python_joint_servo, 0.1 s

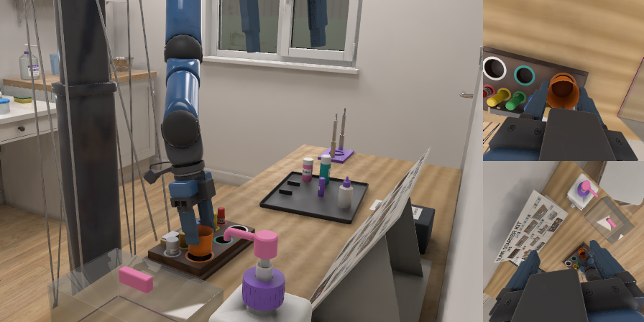R joints -11 60 58 0 -109 33, 732 -85 483, 15 3 -99, -36 -93 -8, 94. L joints -37 22 52 -11 -68 61, 497 -52 78, 21 8 -98, 34 -94 0, 53. Torso joints 845. Base. Camera 1193 -606 517, -69 66 -30, 68 73 4
right.servo_j([-0.199, 1.045, 1.012, 0.001, -1.903, 0.573])
right.gripper.move(0.094)
left.servo_j([-0.653, 0.388, 0.911, -0.200, -1.185, 1.066])
left.gripper.move(0.053)
torso.move(0.845)
base.move(0.000, 0.000, 0.000)

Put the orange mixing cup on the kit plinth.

left.servo_j([-0.655, 0.395, 0.888, -0.200, -1.168, 1.070])
left.gripper.move(0.050)
